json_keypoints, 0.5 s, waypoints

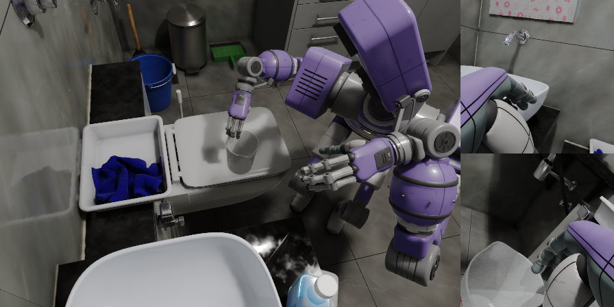R 247 -379 602, 19 4 -98, 93 31 19, 45, tips 15 17 124, 21 76 125, 4 76 126, -12 77 122. L 468 -62 947, 25 -78 -57, -92 0 -40, 96, tips 15 12 123, 21 -106 124, 4 -106 125, -13 -107 122. Camera 871 -15 1466, -49 -31 -81, -58 82 4
{"right": {"points": [223.7, -384.3, 719.6, 216.5, -389.1, 595.6, 276.6, -368.8, 608.2], "thumb": [14.7, 16.7, 124.1], "index": [20.7, 76.4, 125.4], "middle": [3.7, 76.5, 125.7], "ring": [-12.2, 76.9, 121.5]}, "left": {"points": [438.0, 32.3, 1015.8, 414.9, -61.8, 924.2, 521.4, -61.3, 970.3], "thumb": [15.0, 12.0, 123.1], "index": [21.1, -105.6, 124.2], "middle": [3.9, -106.2, 125.3], "ring": [-12.6, -106.9, 121.5]}}

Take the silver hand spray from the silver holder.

{"right": {"points": [296.4, -388.9, 728.4, 297.3, -393.9, 604.2, 357.6, -377.0, 620.9], "thumb": [14.8, 16.6, 124.1], "index": [20.6, 76.6, 125.4], "middle": [3.7, 76.6, 125.7], "ring": [-12.1, 77.0, 121.5]}, "left": {"points": [438.0, 32.3, 1015.9, 414.9, -61.7, 924.3, 521.3, -61.2, 970.4]}}
